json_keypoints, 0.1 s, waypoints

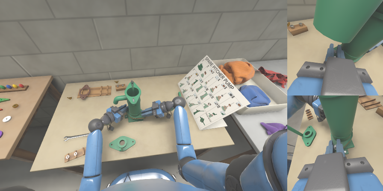R 478 -53 74, 7 88 -47, 100 -8 0, 12. L 538 58 74, 67 -66 -34, -70 -71 1, 12. Base. Camera 106 -9 716, 63 -7 -78, -11 -99 0
{"right": {"points": [470.1, -158.6, 130.6, 462.2, -51.9, 73.9, 494.5, -54.5, 73.8]}, "left": {"points": [457.8, 137.1, 115.4, 526.6, 46.2, 74.6, 549.3, 69.2, 74.4]}, "base": [0.0, 0.0, 0.000]}

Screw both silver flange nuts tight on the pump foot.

{"right": {"points": [439.3, -150.9, 129.7, 465.9, -47.4, 73.0, 493.0, -58.6, 72.9]}, "left": {"points": [488.4, 157.8, 113.4, 526.9, 50.7, 72.6, 553.0, 64.2, 72.4]}, "base": [0.1, -0.2, 0.000]}
